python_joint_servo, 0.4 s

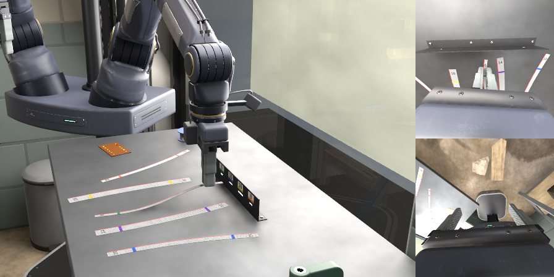R joints -58 43 -27 68 2 84 35, 439 75 1105, 0 0 -100, 0 -100 0, 110. L joints 32 41 -23 65 2 61 80, 435 605 890, 1 1 -100, 78 63 1, 6. Torso joints 511. Camera 1235 972 1294, -85 -39 -34, -42 91 0
right.servo_j([-1.005, 0.746, -0.466, 1.192, 0.026, 1.471, 0.612])
right.gripper.move(0.110)
left.servo_j([0.552, 0.709, -0.402, 1.133, 0.031, 1.064, 1.404])
left.gripper.move(0.006)
torso.move(0.511)

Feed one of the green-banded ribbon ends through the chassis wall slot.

right.servo_j([-1.005, 0.747, -0.466, 1.191, 0.027, 1.470, 0.612])
left.servo_j([0.504, 0.588, -0.446, 1.402, 0.023, 0.921, 1.485])
left.gripper.move(0.000)
